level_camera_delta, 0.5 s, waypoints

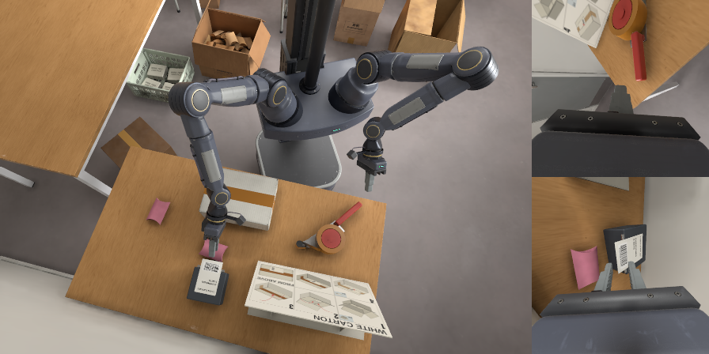R -193 1112 134, -14 66 -74, -13 -75 -65, 28. L 369 1081 355, 3 70 -71, -29 69 66, 0. Base. Camera 1226, -1 94 35, 100 1 0

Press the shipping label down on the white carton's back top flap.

R495525473 B500500500
